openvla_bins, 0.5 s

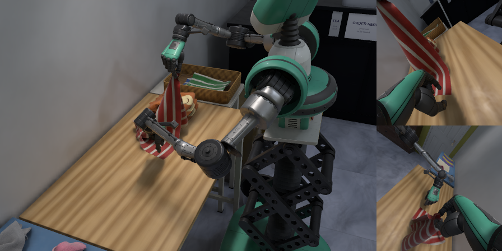R -48 -204 1529, 2 84 54, -51 48 -71, 0, tips 15 40 122, 17 54 123, 7 45 63, -10 43 56, -22 42 51. L -112 83 1520, 3 83 55, -20 55 -81, 16, tips 15 -25 124, 16 -69 125, 7 -43 74, -10 -40 66, -21 -39 60. Base. Camera 978, -3 -84 -55

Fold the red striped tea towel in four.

134 132 133 128 128 128 0 128 128 128 128 128 128 128 128 128 128 128 128 128 128 128 128 129 138 128 147 141 42 128 128 128 128 128 128 128 128 128 128 128 128 128 128 128 128 128 128
